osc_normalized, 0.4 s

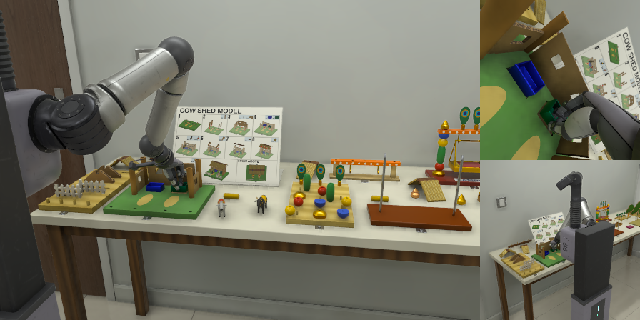R 483 -191 820, 6 -22 -97, 100 0 6, 0, tips 13 32 105, 20 44 106, 6 44 105, -8 35 51. Base. Camera -631 -636 1296, 93 20 -32, 20 -98 -3

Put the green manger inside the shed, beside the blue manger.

[-0.001, -0.002, -0.037, 0.000, 0.000, 0.000, 1.00, 0.000, 0.000, 0.000, 0.000, 0.000, 0.000, 0.000, 0.000, 0.000, 0.000, 0.000, 0.000, 0.000, 0.000, 0.000]
